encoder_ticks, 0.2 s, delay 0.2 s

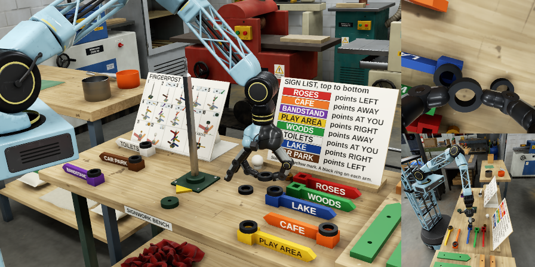R joints -20 62 -40 102 -120 -40 4, 712 -101 76, 0 -1 -100, -53 85 0, 39, tips 0 -36 159, 30 105 172, 0 26 160, -30 107 171. Torso joints 586. Base. Camera -79 -1100 711, 47 81 -36, 85 -53 -7
1816,2755,1597,3205,681,1590,2095,39,0,-36,159,30,105,172,0,26,160,-30,107,171,586,0,0,2048

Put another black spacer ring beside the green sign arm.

1850,2847,1556,3030,668,1503,2316,24,0,-24,154,30,96,175,0,6,151,-30,107,171,585,0,0,2048
